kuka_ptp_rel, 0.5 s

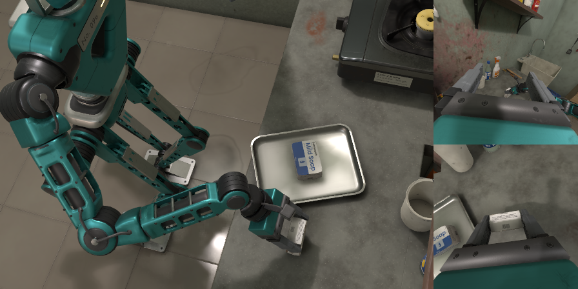R joints 35 34 -35 92 -154 69 32, 602 -250 79, 64 0 -77, 0 -100 0, 65. L joints 56 30 -17 135 -124 73 24, 434 72 486, 69 -72 -7, -72 -69 1, 94. Torso joints 135. Camera 663 -645 1271, -22 42 -88, 95 29 -10

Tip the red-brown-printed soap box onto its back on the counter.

R: PTP_REL {A1 -10.38, A2 5.98, A3 2.54, A4 7.94, A5 -3.67, A6 -16.27, A7 -0.29}
R: GRIP(62.4)
